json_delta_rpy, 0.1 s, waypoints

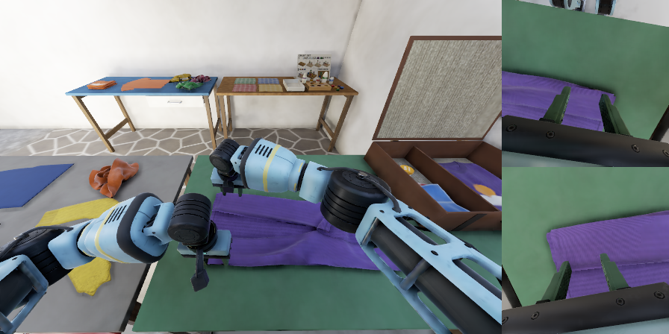R 574 69 896, 19 1 -98, -7 -100 -2, 48. L 341 96 891, 0 -8 -100, 6 99 -8, 47. Base. Head 0 41. Camera 168 1 1379, 75 0 -66, 0 -100 0

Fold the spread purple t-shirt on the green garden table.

{"right": {"position": {"x": 0.1, "y": -0.5, "z": 0.0}}, "left": {"position": {"x": 0.3, "y": -0.1, "z": -0.1}}, "base": {"forward": 11.3, "left": 13.6, "turn_left": 0.0}, "head": {"pan": 0.0, "tilt": -0.1}}
